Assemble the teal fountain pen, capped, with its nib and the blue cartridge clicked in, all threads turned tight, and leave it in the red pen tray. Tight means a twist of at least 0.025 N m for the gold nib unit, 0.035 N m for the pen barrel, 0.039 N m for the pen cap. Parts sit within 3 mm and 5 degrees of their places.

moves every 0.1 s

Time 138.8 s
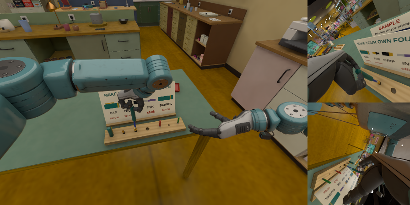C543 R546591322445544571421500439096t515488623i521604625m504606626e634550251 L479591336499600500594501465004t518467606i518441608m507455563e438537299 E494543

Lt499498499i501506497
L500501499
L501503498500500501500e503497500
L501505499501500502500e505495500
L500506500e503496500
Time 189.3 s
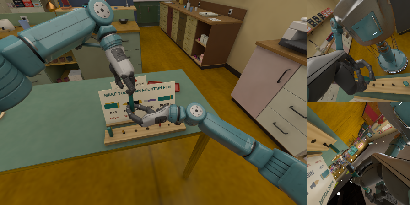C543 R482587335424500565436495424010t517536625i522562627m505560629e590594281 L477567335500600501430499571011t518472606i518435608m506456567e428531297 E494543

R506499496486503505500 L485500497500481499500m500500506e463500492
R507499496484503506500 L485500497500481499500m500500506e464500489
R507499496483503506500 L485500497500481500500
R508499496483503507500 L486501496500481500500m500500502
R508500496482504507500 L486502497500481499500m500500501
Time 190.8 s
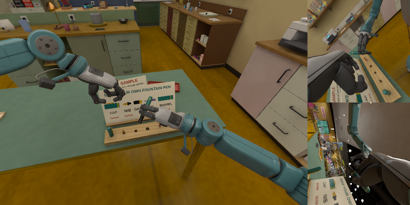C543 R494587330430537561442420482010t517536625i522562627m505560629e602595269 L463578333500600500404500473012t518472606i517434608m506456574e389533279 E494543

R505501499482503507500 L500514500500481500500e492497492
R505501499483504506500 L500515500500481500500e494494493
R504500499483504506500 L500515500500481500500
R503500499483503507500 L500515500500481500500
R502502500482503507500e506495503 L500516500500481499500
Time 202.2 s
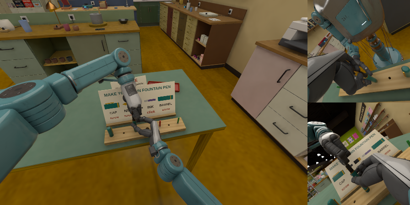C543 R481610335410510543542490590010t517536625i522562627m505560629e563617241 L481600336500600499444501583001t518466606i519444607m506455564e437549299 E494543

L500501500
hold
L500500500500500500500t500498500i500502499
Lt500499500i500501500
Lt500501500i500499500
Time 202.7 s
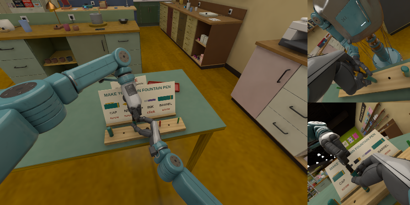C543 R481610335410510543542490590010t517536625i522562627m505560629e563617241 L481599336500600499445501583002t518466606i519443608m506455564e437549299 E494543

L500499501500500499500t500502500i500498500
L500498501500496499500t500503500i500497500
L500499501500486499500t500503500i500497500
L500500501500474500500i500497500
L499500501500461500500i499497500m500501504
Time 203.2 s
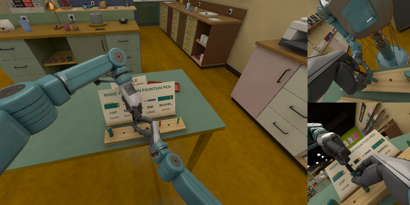C543 R481610335410510543542490590010t517536625i522563627m505560629e563617241 L481599337501600499429501571007t518469606i519440608m506455564e430550298 E494543

L499500501500452500500m500500506e443504485
L498500501499448500500i499498500m500500506
L498499501499449500500m500500506
L499500500500451500500m500501504e461489482
L499500500500452499500
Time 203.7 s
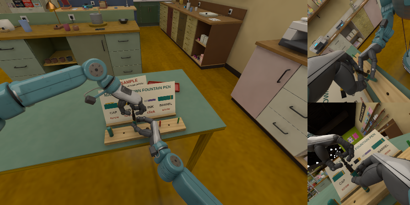C543 R481610335410510543542490590010t517536625i522563627m505560629e563617241 L480599337499600499401499488008t518470606i518437608m506456573e404549289 E494543

L499499500500455499500
L499499500499458499500m500500501
L500500499499458500500e497494498
L499500500499457500500
L499500500500455500500
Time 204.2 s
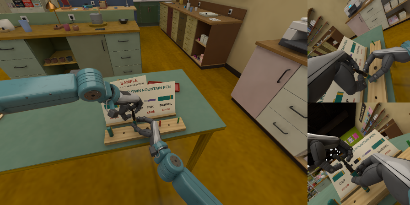C543 R481610335410510543542490590010t517536625i522562627m505560629e563617241 L480599337501600498439499421008t518470606i518437608m506457574e399543287 E494543

L499500500500452500500
L500500500500449500500e528501516
L500499500500448501500
L500499500500448501500
L500500499499448501500e544503516
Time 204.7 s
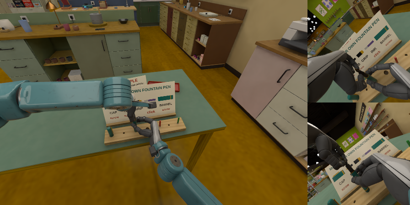C543 R481610335410510543542490590010t517536625i522563627m505560629e563617241 L479599336502600499526499403008t518470606i518437608m506457574e414545294 E494543

L500501498498447501500e547494514
L501501498499447502500e547481511
L501500498499448502500e548475508
L501499499499448501500e543486504
L501499499500451501500
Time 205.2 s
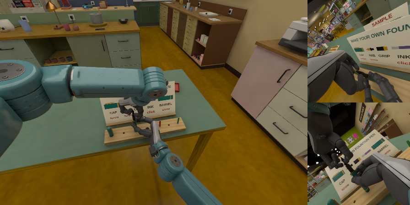C543 R481610335410510543542490590010t517536625i522562627m505560629e563617241 L479599336501600499594498466008t518470606i518437608m506457574e437538299 E494543

L501500499500461501500e527507500
L501501499500474500500
L500500500500487500500e509498500
hold
hold
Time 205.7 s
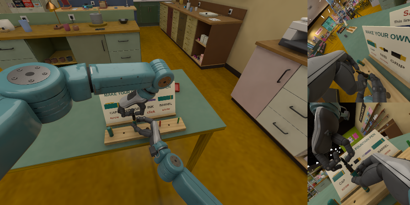C543 R481610335410510543542490590010t517536625i522563627m505560629e563617241 L480599335501600499600499508008t518470606i518437608m506457574e446539299 E494543

hold
L500500501t500496500i501504500
L501500501t500495500i501505500
L502500501i501505500
Li500505500
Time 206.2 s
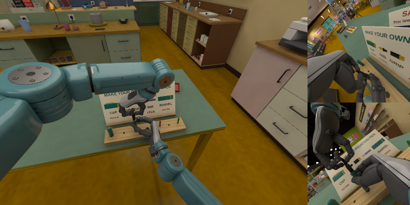C543 R481610335410510543542490590010t517536625i522563627m505560629e563617241 L480599336501600499600499508001t518465606i519441608m506457574e446539299 E494543

Li500505500
Lt500503500i500503500
L500501501500503500500t500501499i500501499m500500499
L500501501500512500500t501498498i501502497m500500497
L499501501500524500500t501496498
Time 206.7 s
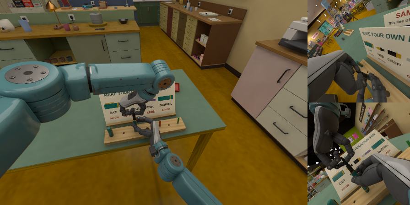C543 R481610335410510543542490590010t517536625i522563627m505560629e563617241 L480599336501600499600499495001t518466605i519444607m507457572e445539299 E494543

L498501501500538499500t501496499i501503499m500500497
L499501501500548499500t500497499m500500497
L499501501501551499500i500504499m500500497
L499501501501551500500m500500497
L499502501500551500500m500500497
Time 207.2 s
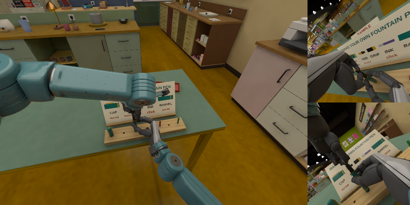C543 R481610335410510543542490590010t517536625i522563627m505560629e563617241 L480599336501600499560499420000t518465605i519444608m507457568e428534298 E494543

L500502501500551499500
L500502501500551499500m500500497
L500501501500552499500
L500501501500552499500
L500502501500551499500m500499498
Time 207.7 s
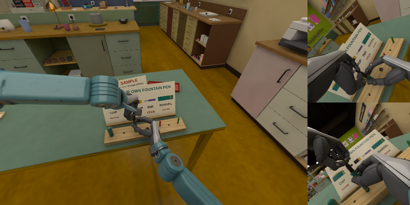C543 R481610335410510543542490590010t517536625i522562627m505560629e563617241 L480599337500600499469499405000t518465605i519444608m507457565e406534290 E494543

L500502501500551499500
L501502501499550498500
L502502502497547497500
L502502502498548498500
L501502501501554499500
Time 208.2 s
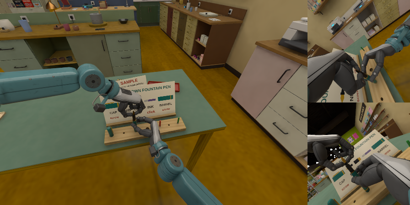C543 R481610335410510543542490590010t517536625i522562627m505560629e563617241 L481599337500600498406499466001t518465605i519444608m507456563e401538288 E494543

L501502500502556499500
L501502500501555499500
L502502499500553499500
L502502499499552499500
L501502498499549500500
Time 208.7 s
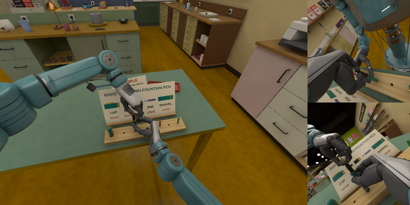C543 R481610335410510543543490590010t517536625i522563627m505560629e563617241 L481599337502600500420501560001t518465605i519444608m507456563e421548296 E494543

L501501498499540500500
L500501498499527500500
L500501498499514501500
L500501499
hold
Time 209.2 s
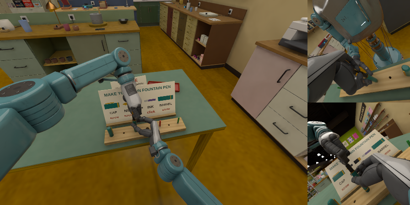C543 R481610335410510543542490590010t517536625i522563627m505560629e563617241 L481599336501600500445501584001t518465605i519444608m507456563e437548299 E494543

hold
L500500500t500498500i501503499
Lt500499500i500501500
Lt500501500i500499500
L501500500499498501500t500502500i499498500
L501500501499489501500t500503500i500497500
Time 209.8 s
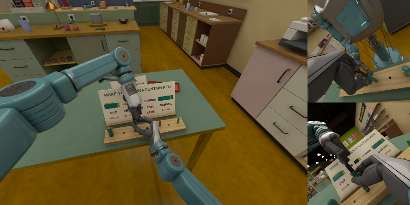C543 R481610335410510543542490590010t517536625i522563627m505560629e563617241 L481599336500600499444501583002t518466605i518442608m507456563e437548299 E494543

L500500501499478501500t500503500i500497500
L498500501500464501500i500497500
L498500501500453500500i499496500m500501503e442503487
L499500501500449500500m500500506
L499500501500448500500t500500501m500502507
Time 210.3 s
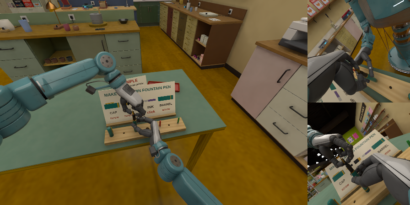C543 R481611335410510543542490590010t517536625i522562627m505560629e563617241 L481599337499600498404499529007t518469605i518437608m507456566e415549294 E494543

L499500501500450500500m500500506e458489482
L498499500501453500500m500500505
L499499500500456500500
L500499500500458499500
L499500499500459500500m500500501e494489496
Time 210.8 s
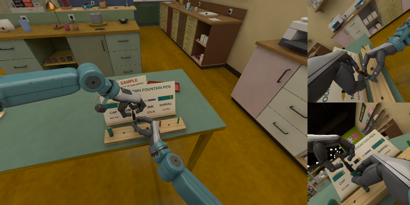C543 R481610335410510543542490590010t517536625i522562627m505560629e563617241 L480599337499600499415498448008t518469606i518436608m507457573e400540287 E494543

L499500499500459500500
L499500500500458500500
L499500500500455500500
L499500500500451500500
L500500500501449501500e533500517
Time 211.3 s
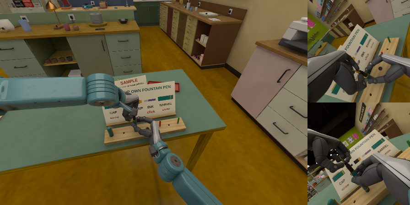C543 R481610335410510543542490590010t517536625i522562627m505560629e563617241 L479599337500600498479498402008t518469606i518436608m507457574e405540290 E494543

L500500499501448501500
L500500499500447501500e544502517
L500500499499447501500
L501500498499447502500e547497511
L501501497499447502500e550483508
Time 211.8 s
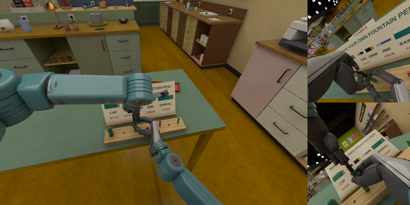C543 R481610335410510543542490590010t517536625i522562627m505560629e563617241 L480599336501600498568498427008t518469606i518436608m507457574e427541298 E494543

L501500498500448502500e549475504
L501499499501448501500
L501499500501454501500
L501501499499465501500
L501501500500479500500
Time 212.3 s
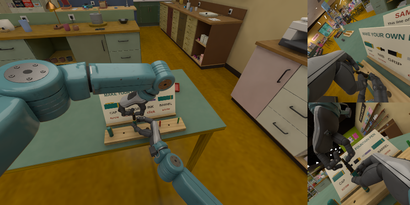C543 R481610335410510543542490590010t517536625i522562627m505560629e563617241 L480599335500600498600500503008t518469606i518436608m507457574e447539299 E494543

L500500500
L500500500500499500500
hold
L500500500500500500500
hold
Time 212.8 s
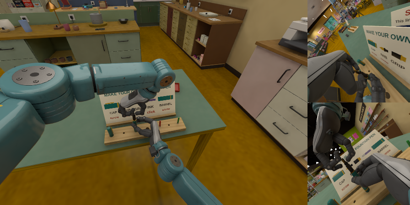C543 R481610335410510543542490590010t517536625i522562627m505560629e563617241 L480599335500600499599500511008t518469606i518436608m507457574e448540299 E494543

hold
Lt500496500i501504500
L501500501t500495500i501505500
Li501505500
L501501501t500502500i501505500
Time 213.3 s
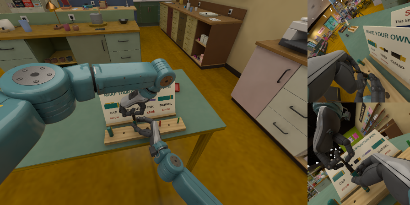C543 R481610335410510543542490590010t517536625i522562627m505560629e563617241 L480599335500600499599500511002t518465607i519441608m507457574e448540299 E494543

Li500505500
Li500503500
L500500500500503500500t500499499i500501498
L500501500500513500500t500496498i500502497m500500497
L499501501500525499500
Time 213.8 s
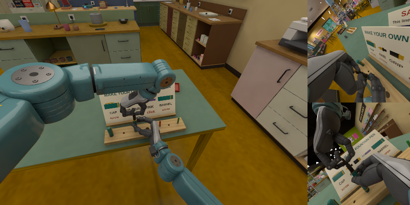C543 R482610335410510543542490590010t517537625i522563627m505560629e563617241 L480599336500600499600500503001t518467606i519444607m507457573e447539299 E494543

L499501501500538499500t500496499i500504499m500500497
L499501501500547499500m500500497
L499501501500551500500i501504499m500500497
L499501501499552499500m500500497
L499501501499552499500m500500497
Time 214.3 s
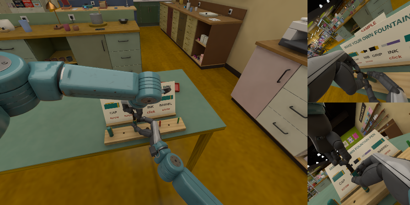C543 R481610335410510543542490590010t517537625i522563627m505560629e563617241 L480599336500600498569499427000t518466606i519444608m507456568e430534298 E494543

L499501501500552499500
L500502501500552499500m500500497
L500501501499552499500
L500501501499552499500
L500502501499552499500m500499498
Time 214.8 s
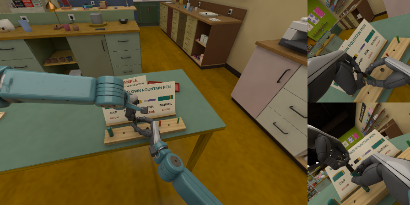C543 R481610335410510543542490590010t517536625i522562627m505560629e563617241 L480599337499600498479498402000t518466606i519444608m507456564e407533291 E494543

L501502501499551499500
L501502501499550498500
L501501501498548496500
L501501501498549497500
L500502502500554499500
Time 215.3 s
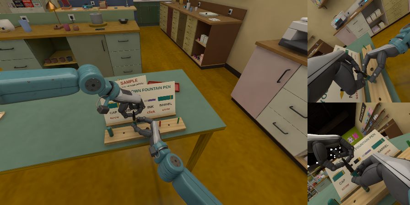C543 R481610335410510543542490590010t517536625i522562627m505560629e563617241 L481599337500600497410499456001t518466606i519444608m507455563e401539288 E494543

L501503501502557499500
L502502499501555499500
L501502498499553500500
L501502499499553500500
L501501499499550500500
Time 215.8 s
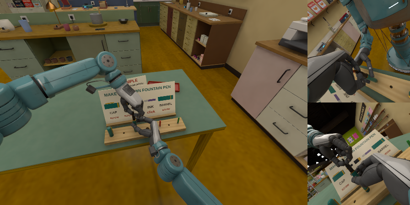C543 R481610335410510543542490590010t517536625i522563627m505560629e563617241 L481599337500600499415500552001t518465606i519444608m507455563e421548296 E494543

L501501498499540500500
L500501498499528500500
L499501499499514501500
hold
L500501499500501501500
